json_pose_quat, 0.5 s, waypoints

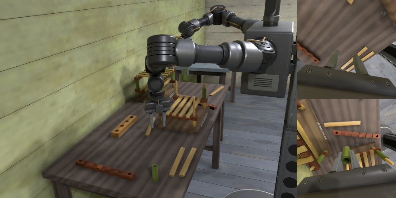R 553 -290 221, 0 -1 -100, -100 1 0, 22. L 463 333 155, 0 0 -100, -79 -61 0, 44. Base. Camera -25 1315 715, 44 -82 -37, -89 -45 -6
{"right": {"position": [0.553, -0.290, 0.221], "rotation": [0.003, 0.704, -0.710, 0.001], "gripper": 0.022}, "left": {"position": [0.463, 0.333, 0.155], "rotation": [0.000, 0.898, -0.439, 0.001], "gripper": 0.044}, "base": [0.000, 0.000, 0.000]}

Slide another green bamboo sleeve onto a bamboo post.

{"right": {"position": [0.574, -0.184, 0.252], "rotation": [0.002, 0.704, -0.710, 0.001], "gripper": 0.000}, "left": {"position": [0.413, 0.468, 0.114], "rotation": [-0.001, 0.915, -0.404, 0.001]}, "base": [0.000, 0.000, 0.001]}
